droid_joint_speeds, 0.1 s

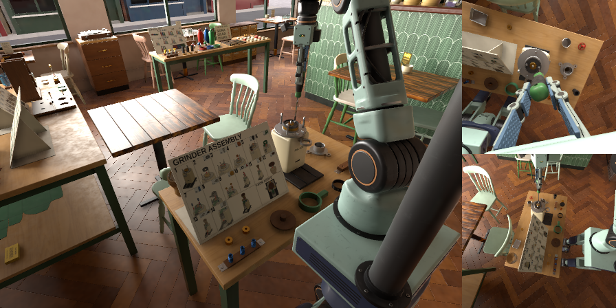R joints 22 31 -14 69 7 82 -64, 513 -284 412, -1 0 -100, 49 -87 0, 32. Torso joints 422. Base. Camera -136 486 734, 68 -46 -57, -58 -82 -3

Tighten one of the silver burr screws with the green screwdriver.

[0.25, -0.07, 0.40, 0.08, -0.19, -0.09, -1.87, 1.00, 0.000, 0.000, 0.000, 0.00]
